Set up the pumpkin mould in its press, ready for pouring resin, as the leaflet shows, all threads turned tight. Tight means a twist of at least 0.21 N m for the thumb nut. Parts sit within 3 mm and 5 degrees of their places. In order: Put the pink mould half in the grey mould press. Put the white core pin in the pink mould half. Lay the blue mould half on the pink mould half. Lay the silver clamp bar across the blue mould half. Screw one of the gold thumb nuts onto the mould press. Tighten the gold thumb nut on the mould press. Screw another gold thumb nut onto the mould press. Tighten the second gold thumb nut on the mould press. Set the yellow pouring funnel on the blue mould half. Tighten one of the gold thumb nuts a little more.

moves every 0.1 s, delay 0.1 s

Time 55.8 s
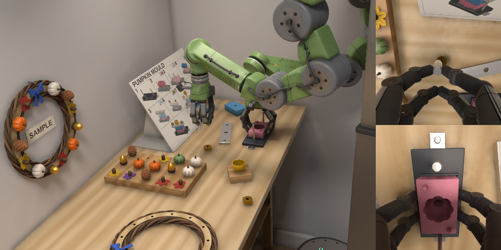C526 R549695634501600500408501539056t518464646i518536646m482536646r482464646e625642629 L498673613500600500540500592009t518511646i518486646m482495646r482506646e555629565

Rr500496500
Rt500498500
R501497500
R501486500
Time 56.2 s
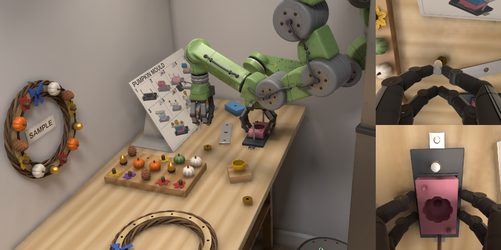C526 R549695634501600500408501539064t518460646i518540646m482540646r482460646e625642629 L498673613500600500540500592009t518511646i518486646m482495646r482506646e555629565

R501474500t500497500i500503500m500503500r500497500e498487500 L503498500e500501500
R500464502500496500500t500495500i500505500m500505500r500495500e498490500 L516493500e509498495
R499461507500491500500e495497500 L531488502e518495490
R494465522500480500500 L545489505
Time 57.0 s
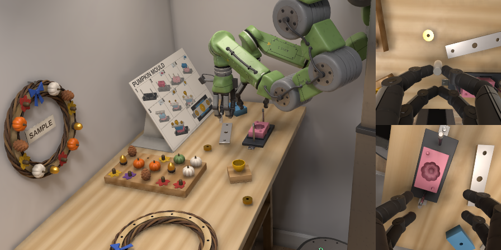C526 R544673651500600499400500491074t518455646i518545646m482545646r482455646e615631634 L524668617499600499540501592009t518511646i518486646m482495646r482506646e567629557

R483500554501465500500e486494510 L552508525e505503498
R483505553501477500500 L549511528e501502504
R484511552501490500500 L546516530499500499500e499505510
R485518549e479484522 L536524526e498513513
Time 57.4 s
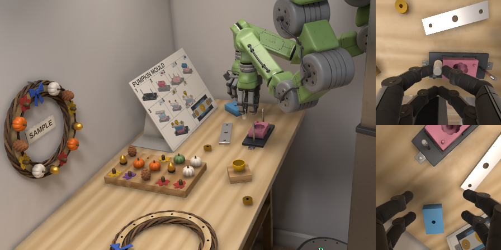C526 R538674674501600499413500451074t518455646i518545646m482545646r482455646e604629643 L545672626498600498540502592009t518511646i518486646m482495646r482506646e568631558

R487524543e483484520 L525530521e499516510
R490524529501500501500e491491510 L512528512e500515505
R496523514 L505525503
R498512504 L501513499
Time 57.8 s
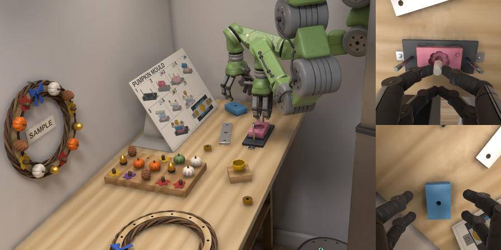C526 R534684690501600499413500451074t518455646i518545646m482545646r482455646e599624650 L553683633499600497540503592009t518511646i518486646m482495646r482506646e568637561

R500504500
hold
hold
hold
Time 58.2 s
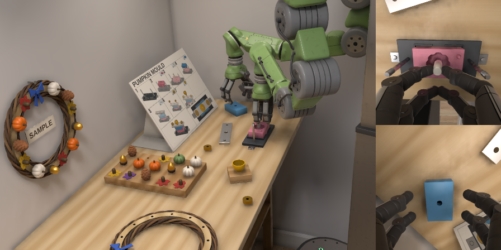C526 R534686690500600500413500451074t518455646i518545646m482545646r482455646e599625650 L553686633499600498540503592009t518511646i518486646m482495646r482506646e569637560

L500500500
L500502500
L501503499
L501504499
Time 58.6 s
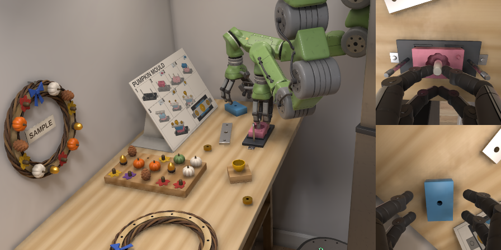C526 R534686690500600500413500451074t518455646i518545646m482545646r482455646e599625650 L553686633499600497540503592009t518511646i518486646m482495646r482506646e569638560

L501505499
L501505499
L501505499
L500505500
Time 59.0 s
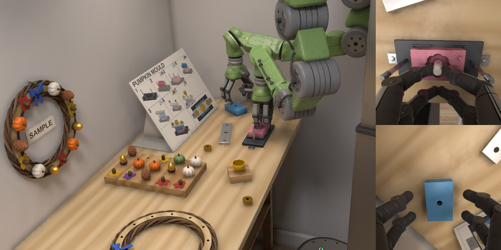C526 R534686690500600500413500451074t518455646i518545646m482545646r482455646e599625650 L553688633499600498540503592009t518511646i518486646m482495646r482506646e569639560

L500505500
L501505499
hold
hold
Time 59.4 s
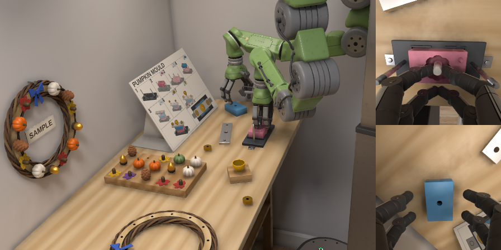C526 R534686690500600500413500451074t518455646i518545646m482545646r482455646e599625650 L553691633499600497540503592009t518511646i518486646m482495646r482506646e569640560

hold
L500500499500499500500t500495498i500508497m500509496r500491496
Lt500501500i500501500m500501500r500499500
L501500500500500500500i500499500m500499500r500501500
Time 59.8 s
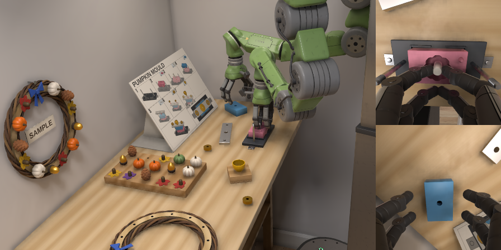C526 R534686690500600500413500451074t518455646i518545646m482545646r482455646e599625650 L553691633499600497539503592010t518511646i518486646m482494647r482506647e569640560

L501499500t500501500i500498500m500499500r500501500
Lt500502500i500498500m500498500r500502500
L500500499t500503500i500498500m500498500r500502500
Lt500507500i500493500m500489500r500511500
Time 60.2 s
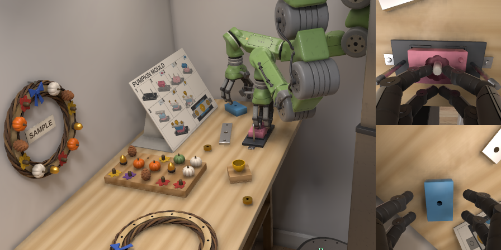C526 R534686690500600500413500451074t518455646i518545646m482545646r482455646e599625650 L553691633499600497539503592014t518513646i518483646m482492647r482508647e569640560

Lt500508500i500495500m500489499
Lt500508500
Lt500508501m500496500
R500501500 Li500497501
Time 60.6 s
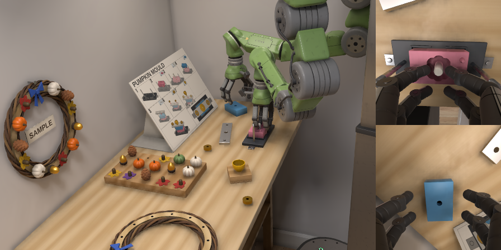C526 R534686690500600500413500451074t518455646i518545646m482545646r482455646e599625650 L553691633499600497539503592021t518518645i518480646m482482646r482518647e569640560

R497508504 Lt500504502i500500501
R494516508500499501500 Lt500501501i500503500m500505499r500495498
R494521508 Lt500496499i500510497m500511496r500489495
R497522505t500503500i500497500m500497500r500503500 Lt500491497i500515494m500516493r500484493
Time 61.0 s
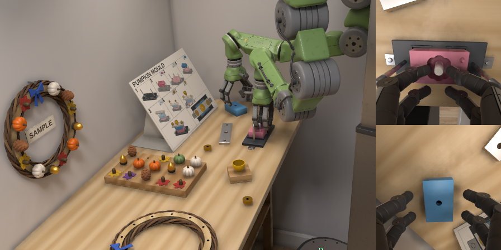C526 R532691693500600500413500450074t518455646i518545646m482545646r482455646e597627652 L553691633499600498539503592020t518517645i518482646m482484646r482516646e569640560

R499518502t500509500i500491500m500491500r500509500 Lt500502502i500497501m500495501r500505502
R501513500t500512500i500488500m500488500r500512500 Lt500505503r500510504
R501506499t500512500i500488500m500488500r500512500 Lt500505503i500492504
Rt500512500i500488500m500488500r500512500 Lt500506502i500496501
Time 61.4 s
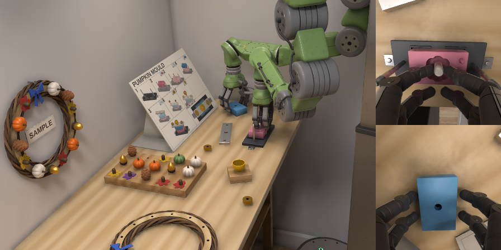C526 R532698694500600500413500450055t518465646i518536646m482536646r482464646e597629652 L553691633499600497539503592017t519516646i518483646m482484646r482516646e569640560

Rt500502500i500496500m500496500r500503500 Li500499500
Rt500507498i500488498m500488498r500511498 Lt500506501
Rt500512496i500480495m500480495r500518495
Rt500514496i500480495m500479495r500520495 L501500500t500507501
Rm500480495 Lt500507502
Lt500507502
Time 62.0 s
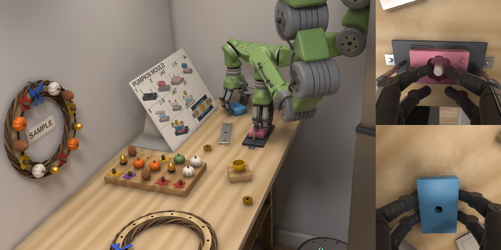C526 R532698693500600500413500450050t518467646i518534646m482534646r482467646e597629652 L553691633499600497539503592020t519518646i518482646m482481646r482518647e569639560

Lt500507502
Lt500508502
Li500498501
Lt500508503
R501498500 L501498500
R501486500500501500500 L501487500t500509503
R501472499500504500500 L500475501500498500500t500511502i500496500m500497500r500503500
R501457499500511500500 L492467501500486500500t500509499i500492500m500492500r500509500
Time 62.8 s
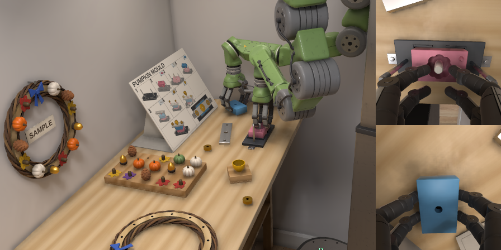C526 R532691694500600500411500454050t518467646i518534646m482534646r482467646e597627652 L553684633499600498537503593033t518527649i518479647m482480646r482520647e568637560

R503449497500517500500 L482467501500472501500t500508498i500488500m500487500r500514500
R505446494500522500500 L471477502501460501500t500508498i500487500m500486500r500514500
R509447491500524499500 L464489504501453501500t500505499r500510500
R516453485499526499500 L462497504501450501500t500502500e488500517
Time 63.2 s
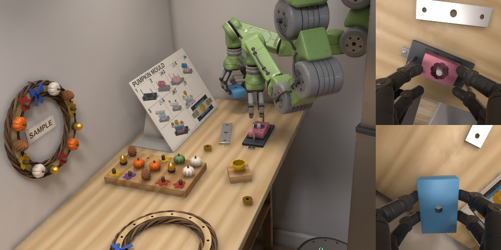C526 R534672692499600501402499479050t518467646i518534646m482534646r482467646e599621651 L542676635500600498487501599054t518536646i518466647m482466646r482534647e566635566

R524461478499527499500 L463500504500450501500e487501515
R533476470500527499500 L464502503501450501500
R537492466500526499500 L464506502501450501500
R534512469499523499500 L466511502501450501500
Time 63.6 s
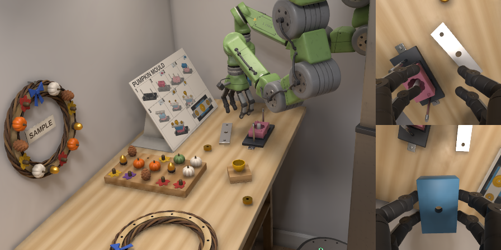C526 R545661680499600501401499516050t518467646i518534646m482534646r482467646e610620642 L527677637500600499425501566055t518536647i518464647m482464646r482536647e560637572

R526526476499520499500 L469517503500453501500
R515530486499515499500 L479521503500463501500
R506523494499509499500 L489521501501475501500
R502513498 L497513500501487501500
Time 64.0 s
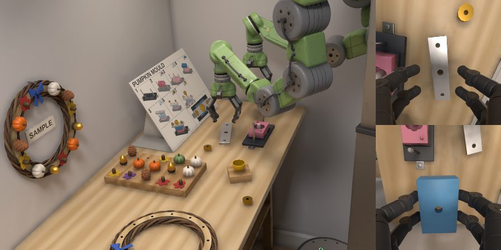C526 R552671674500600500407500537050t518467646i518534646m482534646r482467646e617628638 L517685639500600499402501517056t518536647i518464647m482464646r482536647e556642576

R502504499500501500500 L500504499
hold
hold
hold
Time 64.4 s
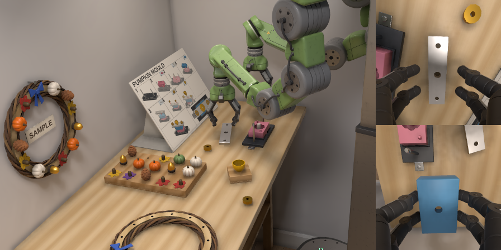C526 R552673673500600500408500538050t518467646i518534646m482534646r482467646e618629637 L517687639500600500401500514056t518536647i518464647m482464646r482536647e556643575

hold
R499499499
L500500499
R500499499
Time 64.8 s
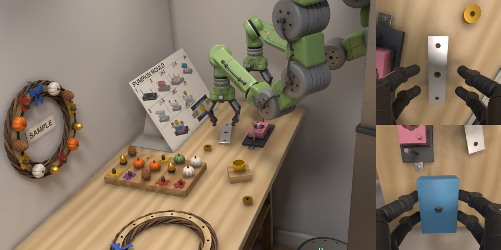C526 R552673673500600500408500538050t518467646i518534646m482534646r482467646e617629638 L517687639500600500401500514056t518536647i518464647m482464646r482536647e556643575

hold
hold
L502509504
L502519508
L503525509
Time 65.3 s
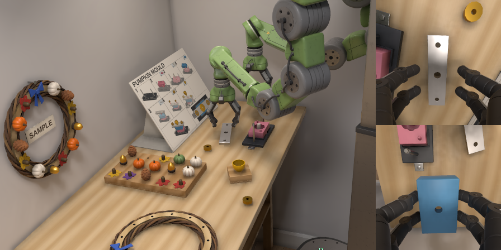C526 R552673673500600500408500538050t518467646i518534646m482534646r482467646e617629638 L517691640500600499401500514056t518536647i518464647m482464646r482536647e556644576

L503525508t500497500i500503500m500503500r500497500
L502521504t500491500i500509500m500508500r500491500
L501515501t500488500i500512500m500512500r500488500
L501507499t500488500i500513500m500512500r500488500
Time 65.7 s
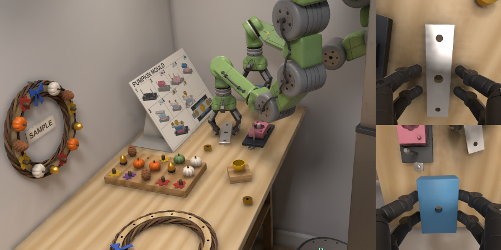C526 R552673673500600500408500538050t518467646i518534646m482534646r482467646e617629638 L518700643500600499401500514038t518526647i518473647m482473647r482527647e556647577

L501502499t500489500i500512500m500512500r500488500
Lt500494498i500510497m500507498r500492497
Lt500488495i500519493m500517494r500483493
L500502499500499500500t500483492i500527488m500525489r500475489
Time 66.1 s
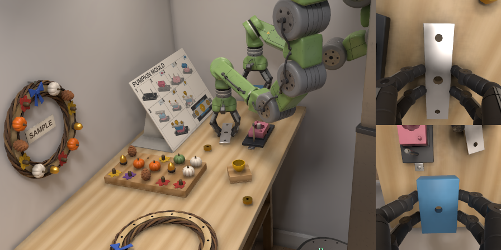C526 R552673673500600500408500538050t518467646i518534646m482534646r482467646e617629638 L518700643500600500401500514035t518525647i518474647m482474647r482525647e556647577

Li500526490m500524491r500476491
Lt500483494
Li500525491
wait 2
L500485498500501500500
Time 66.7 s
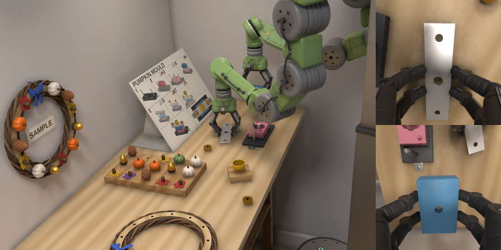C526 R552673673500600500408500538050t518467646i518534646m482534646r482467646e617629638 L518700643500600500401500513034t518525646i518475646m482475646r482525646e556647577

R500498498 L500469498500502500500
R495492489 L498453499500503501500
R491487478 L495446496500505500500
R488488466 L488443492500506500500
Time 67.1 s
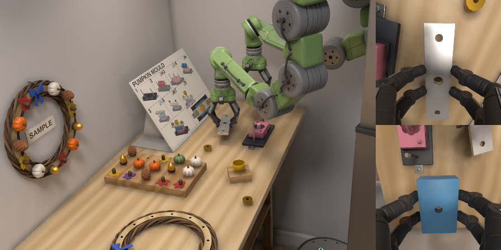C526 R549670670500600500408500538050t518467646i518534646m482534646r482467646e616628637 L517684642500600500402500517034t518525646i518475646m482475646r482525646e555642578

R489493456 L481447487500507500500
R493498451 L474457477500508500500
R499503450500501500500 L470469466500508500500
R505509451 L472483456500508500500
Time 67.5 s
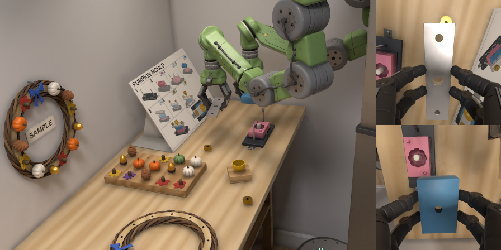C526 R545670648500600501408500539050t518467646i518534646m482534646r482467646e617629633 L505666632500600500404500529034t518525646i518475646m482475646r482525646e551631577

R510515455500500501500 L477496451499507500500
R513522464 L486513453499507500500
R513527474e516515496 L493525460499506500500
R508525487 L498527475499504501500
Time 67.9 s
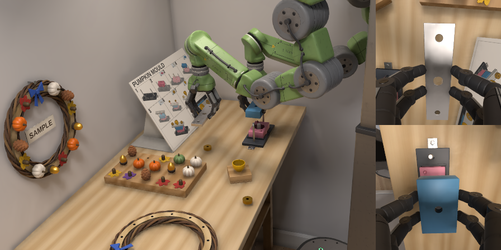C526 R549678635499600501408499539050t518467646i518534646m482534646r482467646e623636630 L499671616500600500407500537034t518525646i518475646m482475646r482525646e553633568

R504520496 L501522489500502501500
R500510500 L501512497
hold
R501499500500500500500
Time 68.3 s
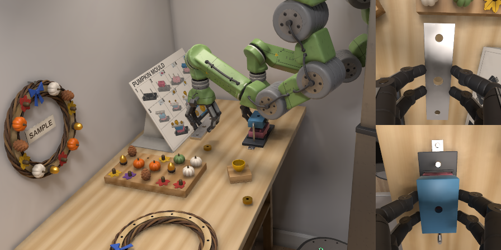C526 R549684634500600501408499539050t518467646i518534646m482534646r482467646e624638629 L498677613500600500408500539034t518525646i518475646m482475646r482525646e555637565

L502499500
hold
R501500499
R501502499
